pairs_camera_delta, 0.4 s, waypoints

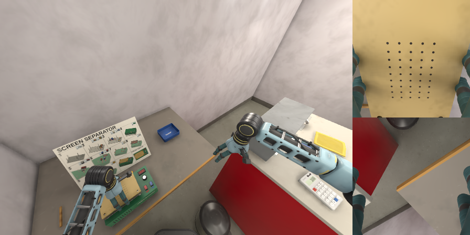R 257 187 563, 0 73 68, -100 0 0, 112, tips 19 -66 131, 19 66 131, -19 66 131, -19 -66 131. L -279 372 578, -1 73 68, 60 55 -58, 107, tips 18 61 131, 19 -62 131, -19 -63 131, -19 61 132. Base. Head 0 43. Camera 776, 0 -73 -68

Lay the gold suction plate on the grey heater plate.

R: position x=+0 y=+0 z=+0 thumb thumb_x=+0 thumb_y=+0 thumb_z=+0 index index_x=+0 index_y=+0 index_z=+0 middle middle_x=+0 middle_y=+0 middle_z=+0 ring ring_x=+0 ring_y=+0 ring_z=+0 | L: position x=+0 y=+3 z=+3 grip=-15 thumb thumb_x=+0 thumb_y=-33 thumb_z=+3 index index_x=+0 index_y=+52 index_z=-1 middle middle_x=+0 middle_y=+51 middle_z=+0 ring ring_x=+0 ring_y=-48 ring_z=+0 | base forward=+0 left=+0 turn_left=+0.0
